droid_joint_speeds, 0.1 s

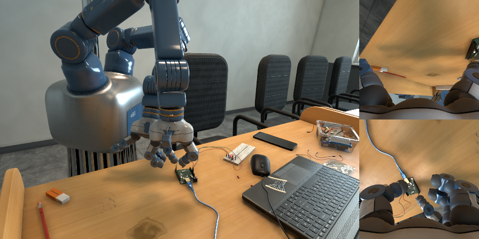R joints -12 54 -57 104 48 34 111, 444 -383 93, 6 -3 -100, -100 -7 -6, 35, tips 0 -30 108, 15 28 109, -15 28 109. L joints -22 85 34 85 106 -27 107, 345 -326 54, -1 -47 -88, 98 15 -9, 115, tips 0 90 102, 15 -91 103, -15 -91 103. Torso joints 177. Camera 556 -853 386, -19 92 -35, 97 22 6

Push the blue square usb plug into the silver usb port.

[-0.10, -0.41, -0.04, 0.30, 0.07, -0.33, -0.28, 0.57, 0.000, 0.000, 0.000, 0.000, 0.013, 0.005, 0.000, 0.011, 0.000, 0.18, -0.54, 0.06, 0.61, 0.02, -0.01, 0.16, 0.00, 0.000, 0.000, 0.000, 0.000, 0.000, 0.000, 0.000, 0.000, 0.000, 0.000]
